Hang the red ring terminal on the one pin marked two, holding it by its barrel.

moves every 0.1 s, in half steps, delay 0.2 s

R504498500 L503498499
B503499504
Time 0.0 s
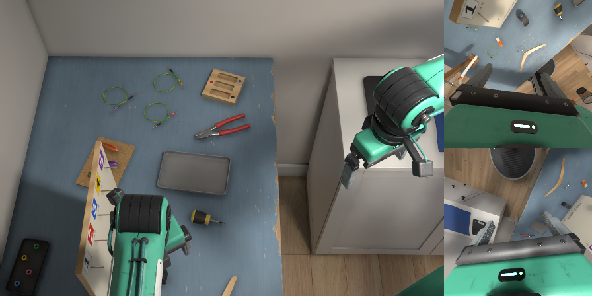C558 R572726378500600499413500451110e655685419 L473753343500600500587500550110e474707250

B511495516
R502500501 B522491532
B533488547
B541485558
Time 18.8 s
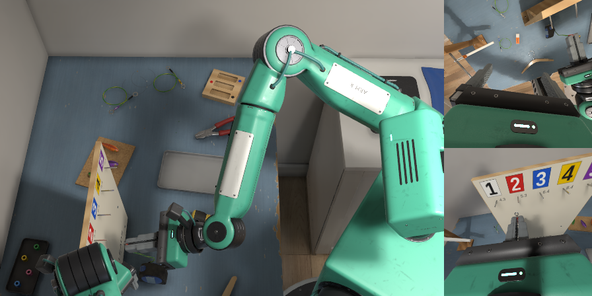C558 R454779362408539502502500600003e535714438 L454753321500600500556500583110e495707238

R480498507
R475498509
R477498508
R485498505
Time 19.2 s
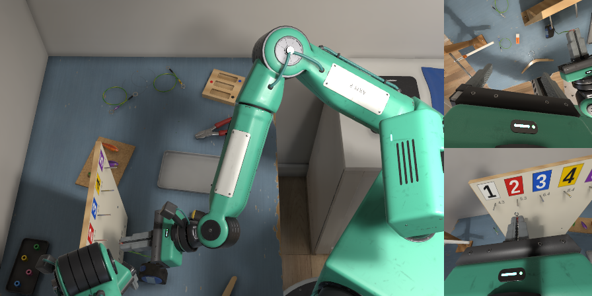C558 R450779363408539502502500600003e535715438 L454753321500600500556500583110e495707238

R496498500
R500498500
hold
hold
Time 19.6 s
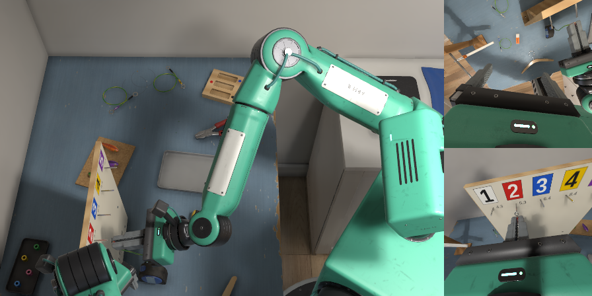C558 R447779364408539502502500600003e535716438 L454753321500600500556500583110e495707238

hold
hold
hold
hold
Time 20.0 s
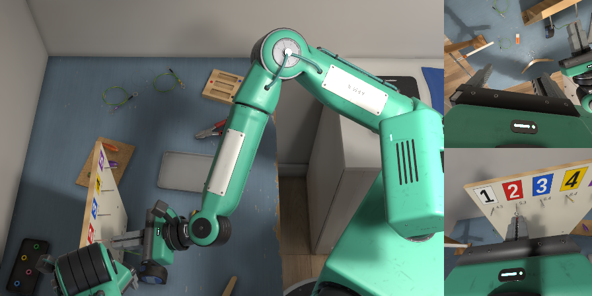C558 R447779364408539502502500600003e534716438 L454753321500600500556500583110e495707238

hold
hold
hold
hold
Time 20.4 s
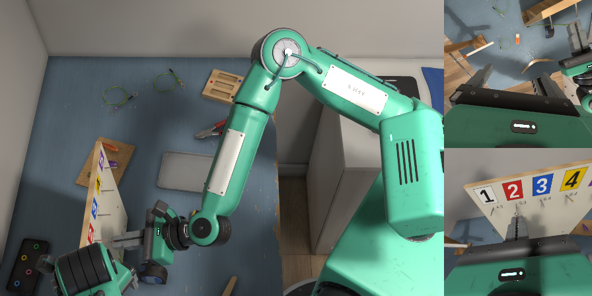C558 R447779364408539502502500600003e534716438 L454753321500600500556500583110e495707238

hold
hold
hold
hold
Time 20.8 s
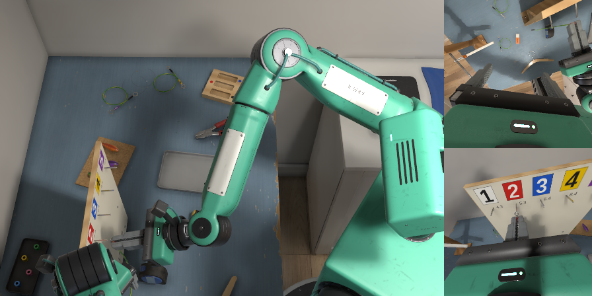C558 R447779364408539502502500600003e534716438 L454753321500600500556500583110e495707238

hold
hold
hold
hold
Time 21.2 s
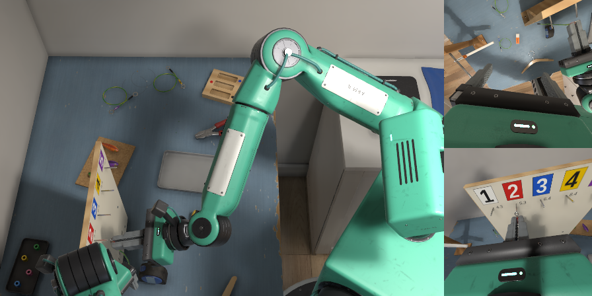C558 R447779364408539502502500600003e534716438 L454753321500600500556500583110e495707238

hold
hold
hold
hold
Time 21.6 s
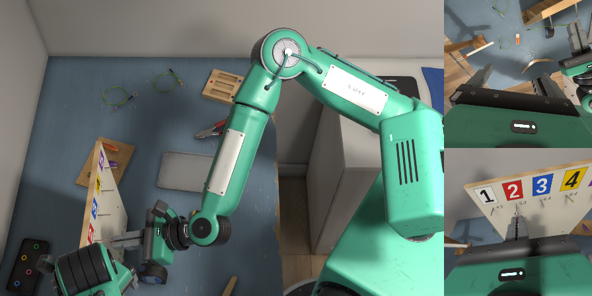C558 R447779364408539502502500600003e534716438 L454753321500600500556500583110e495707238

hold
hold
hold
hold
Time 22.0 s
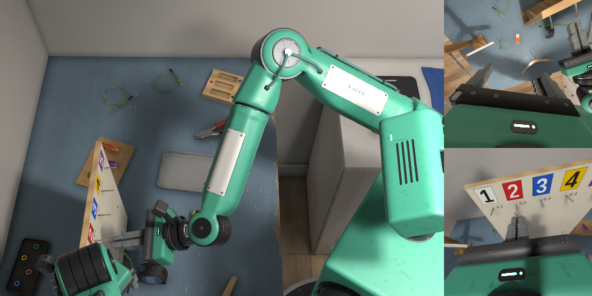C558 R447779364408539502502500600003e534716438 L454753321500600500556500583110e495707238

hold
hold
hold
hold
